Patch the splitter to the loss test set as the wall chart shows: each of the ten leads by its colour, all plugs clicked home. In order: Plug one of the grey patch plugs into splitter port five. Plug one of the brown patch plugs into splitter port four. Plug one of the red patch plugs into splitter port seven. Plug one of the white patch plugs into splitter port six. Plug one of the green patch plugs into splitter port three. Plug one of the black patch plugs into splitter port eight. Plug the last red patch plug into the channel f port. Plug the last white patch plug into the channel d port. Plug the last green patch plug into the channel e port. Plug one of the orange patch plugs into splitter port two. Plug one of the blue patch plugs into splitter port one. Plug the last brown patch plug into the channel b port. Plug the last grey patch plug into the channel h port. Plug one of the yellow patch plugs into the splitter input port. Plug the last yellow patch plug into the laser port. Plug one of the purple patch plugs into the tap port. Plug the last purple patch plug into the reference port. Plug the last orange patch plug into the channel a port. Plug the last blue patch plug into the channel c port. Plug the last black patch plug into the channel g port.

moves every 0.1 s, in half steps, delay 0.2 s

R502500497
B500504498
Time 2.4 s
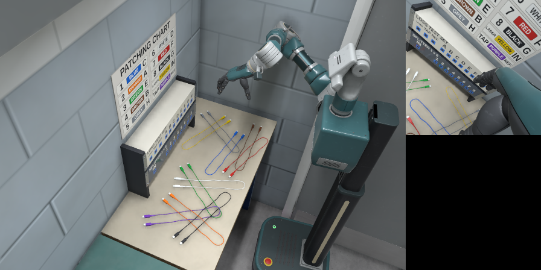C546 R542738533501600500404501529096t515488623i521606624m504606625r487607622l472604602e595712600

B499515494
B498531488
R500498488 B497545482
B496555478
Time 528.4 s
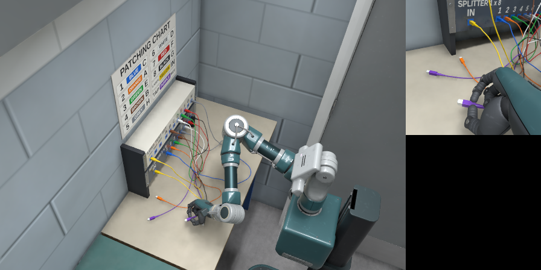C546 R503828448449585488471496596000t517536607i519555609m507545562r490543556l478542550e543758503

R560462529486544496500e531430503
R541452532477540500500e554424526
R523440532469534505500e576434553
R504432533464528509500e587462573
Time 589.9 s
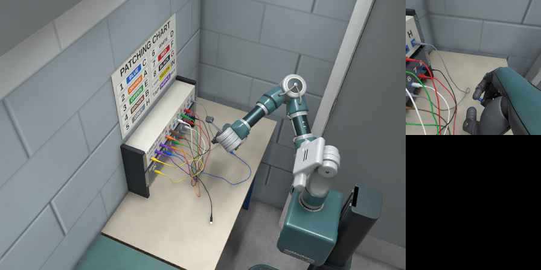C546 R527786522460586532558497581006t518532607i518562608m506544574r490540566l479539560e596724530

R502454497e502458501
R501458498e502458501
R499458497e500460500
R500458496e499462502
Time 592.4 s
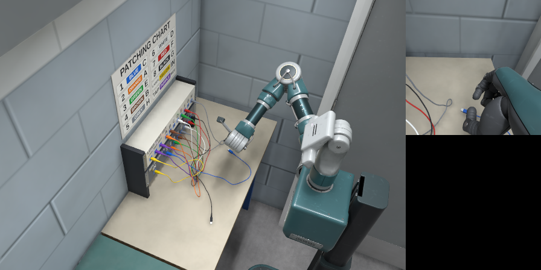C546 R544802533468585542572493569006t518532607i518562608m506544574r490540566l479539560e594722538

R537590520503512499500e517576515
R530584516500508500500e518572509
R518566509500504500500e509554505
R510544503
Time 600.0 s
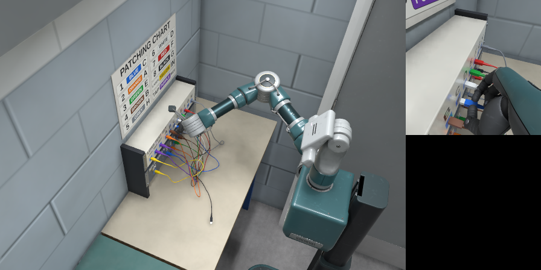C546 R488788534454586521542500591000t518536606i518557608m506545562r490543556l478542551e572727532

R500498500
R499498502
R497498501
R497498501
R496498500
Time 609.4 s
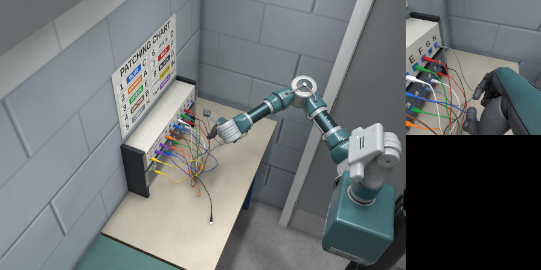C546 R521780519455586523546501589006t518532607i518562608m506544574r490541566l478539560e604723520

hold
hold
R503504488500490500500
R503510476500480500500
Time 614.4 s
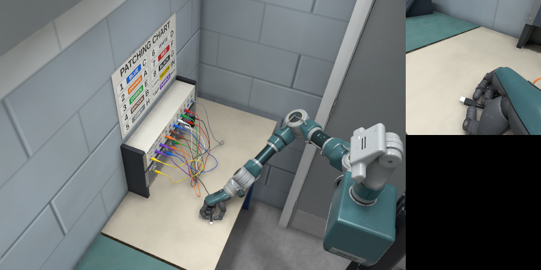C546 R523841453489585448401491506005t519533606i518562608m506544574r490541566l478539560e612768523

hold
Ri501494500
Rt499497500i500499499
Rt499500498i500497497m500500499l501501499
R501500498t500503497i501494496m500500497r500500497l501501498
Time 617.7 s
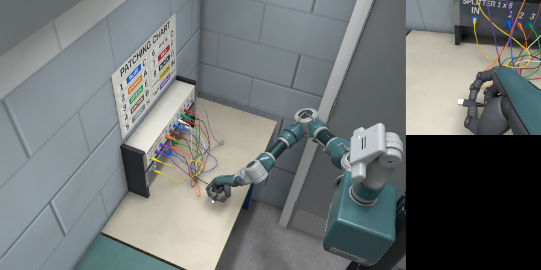C546 R527823470467587462428503570000t517536606i521556608m507545563r490543556l478542551e621768526

R506466541498546496500
R507462546498546499500
R505458550500546500500
R504456556500546500500
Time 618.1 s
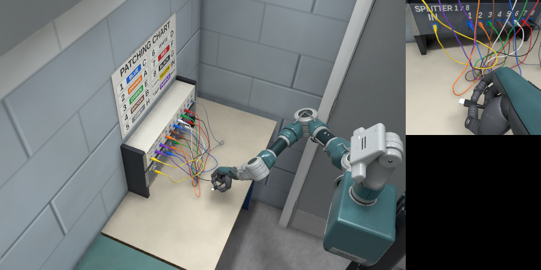C546 R528816480458587474456506590000t517536606i519556608m507545563r490543556l478542551e620768526

R503452560502546501500
R503452565503546502500
R503450565503546502500
R500450570503546502500e486478501
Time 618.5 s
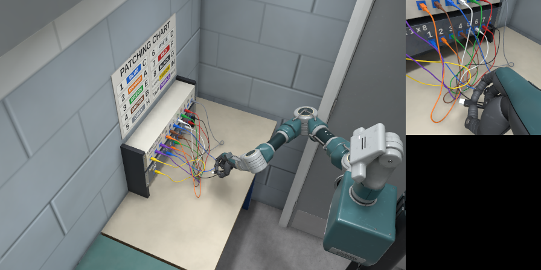C546 R528808492451586488484505599000t517536606i519556608m507545563r490543556l478542551e618766526

R498450576503544502500e486460503
R498452581504540500500t504512494i502488493e492458505
R499456583504534500500t504507496i501492495l500500499e497454505
R496462584503528502500t503506497i501494497e501456505
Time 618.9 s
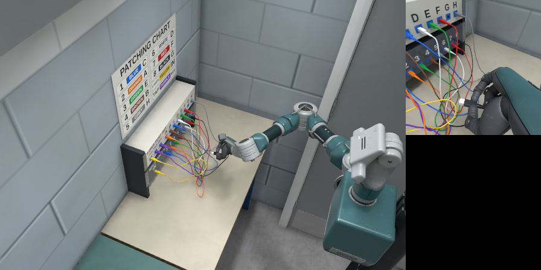C546 R528796511449586508520502598000t517536606i518556609m507545563r490543556l478542551e615758527

R496464584503524502500
R497470571504518500500
R498480550503512499500
R499486529502506501500
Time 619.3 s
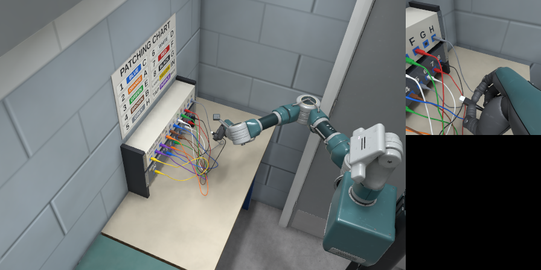C546 R527790528451585518536501593000t520536606i518556608m507545563r490543555l478542550e616752528

hold
R500498500
hold
hold
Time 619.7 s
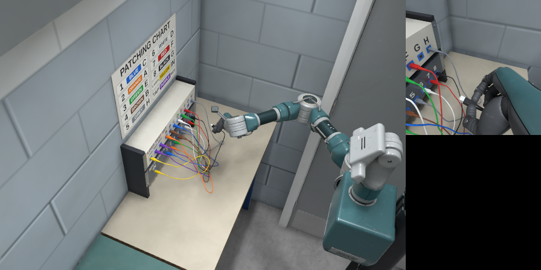C546 R526787534451585521540500592000t520536606i518556608m507545563r490543555l478542550e617751528

R502498497
hold
R503498495
R503498495
hold
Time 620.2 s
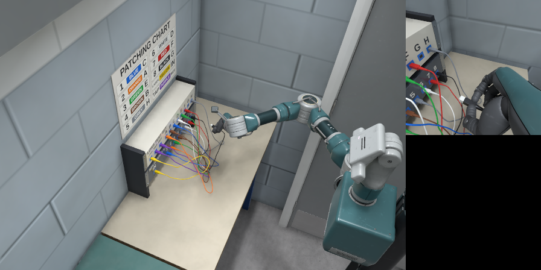C546 R526787534451585521540500592000t520536606i518556608m507545563r490543555l478542550e617751528

hold
R497494517500502500500
R492492537
R489490549
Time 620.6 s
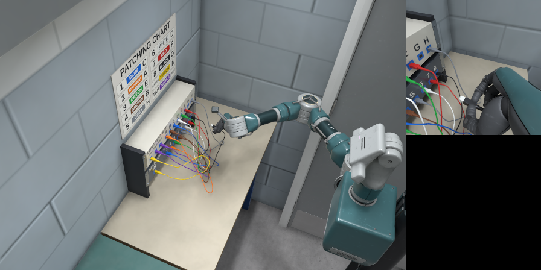C546 R526787535451585521540500591000t520536606i518556608m507545563r490543555l478542550e617751528

R488488551
R485488552t499506496l501500501
R482488552
R478488552502498501500
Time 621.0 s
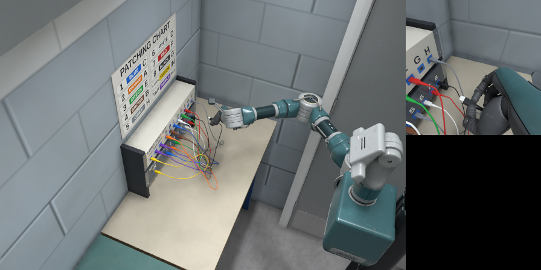C546 R524786545452585521541500591000t520536606i518556608m507545563r490543555l478542550e617750528

R473490549
R467492543502496504500t500508496i501493496
R462494540502494504500t501509495i502492495
R459502536t501511494i502491494
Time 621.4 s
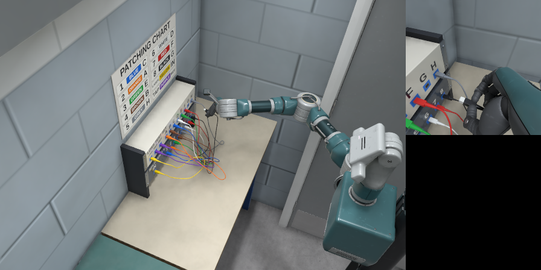C546 R517784557451584521539500592000t519535606i518556608m507545563r490543556l478542551e614749527

R458510531501496503500t501512494i502489494
R464518520t501514493i502488493
R474518512t501514492
R486512503t500512493i502489493
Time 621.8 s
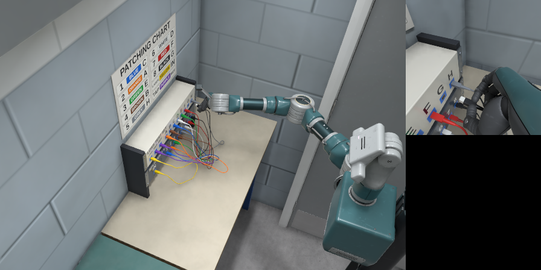C546 R509785564449584519536501593000t519536606i518556608m507545563r490543556l478542551e609749525

Rt500508496i501493496
R504498498502500501500t500506497i501494497
hold
R501498498
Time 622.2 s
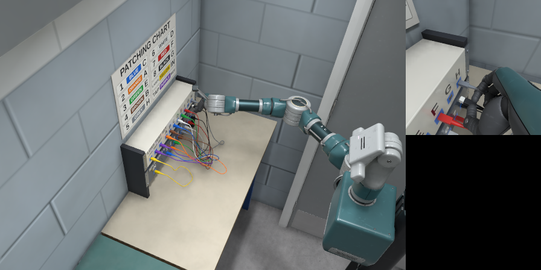C546 R506788565448583520536500593000t519536606i519556608m507545563r490543556l478542551e605750524

hold
hold
hold
hold
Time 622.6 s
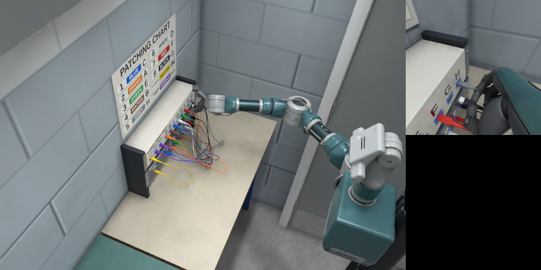C546 R506788565448583520536500593000t519536606i519556608m507545563r490543556l478542551e605750524

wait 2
R499498497501500498500
R494502499497504493500
R487508502496506488500
R483506501497506489500
R487504502498504492500
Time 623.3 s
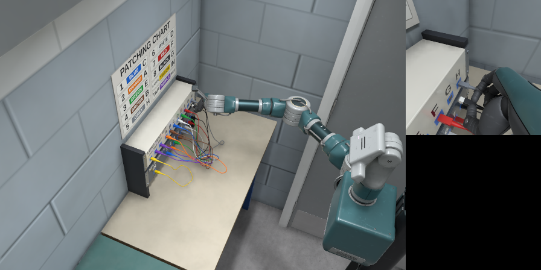C546 R505788566451585520538500593000t519536606i519556608m507545563r490543556l478542551e601750522

R493500500
hold
hold
hold
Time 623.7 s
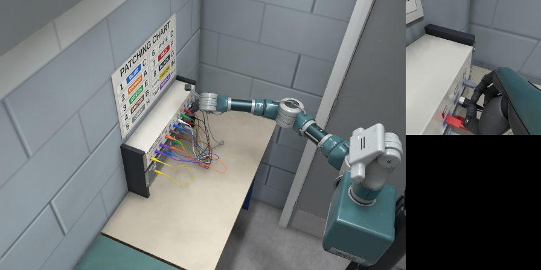C546 R503789566456588519540500592000t519536606i519556608m507545563r490543556l478542551e597749519

hold
hold
R499500497
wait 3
R501500498
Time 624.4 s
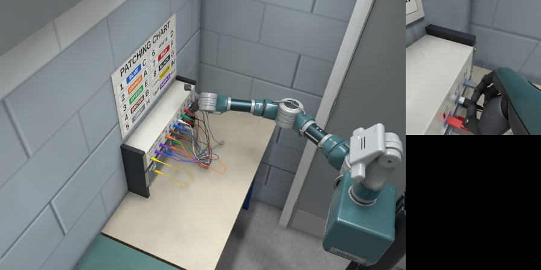C546 R503789567456588520540500592000t519536606i519556608m507545563r490543556l478542551e596749519

R498500499
R496500500t500507496i501494496
R496500500t500509495i501492495
R497500501t501510494i502491494
R497500501t501511494i502490494
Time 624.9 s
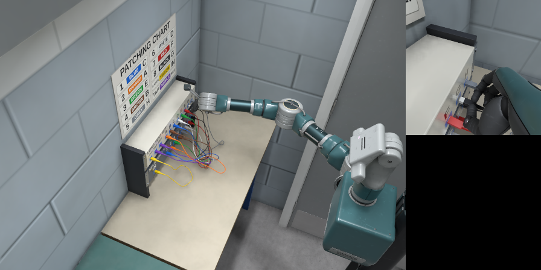C546 R502789567456588519540500592000t519536606i519556608m507545563r490543556l478542551e596749518

Rt502513493i502488493
Rt501514492
hold
Ri501488492
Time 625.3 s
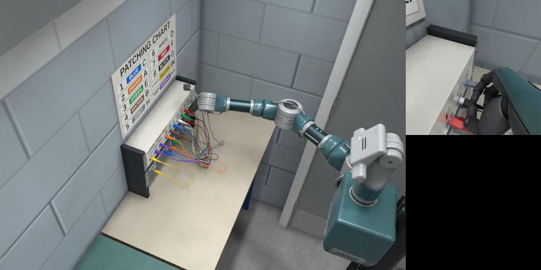C546 R502789567456588520540500592000t519536606i520556608m507545563r490543556l478542551e595749518

hold
hold
hold
R496500500
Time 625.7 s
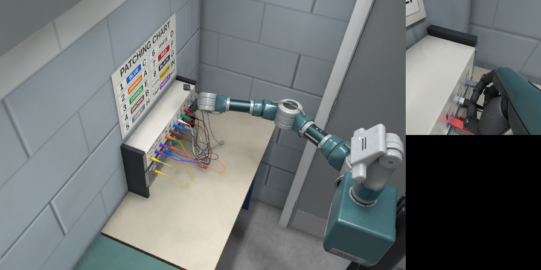C546 R502789567456588520540499591000t519536606i520556608m507545563r490543556l478542551e595749518

R495502501
hold
hold
hold
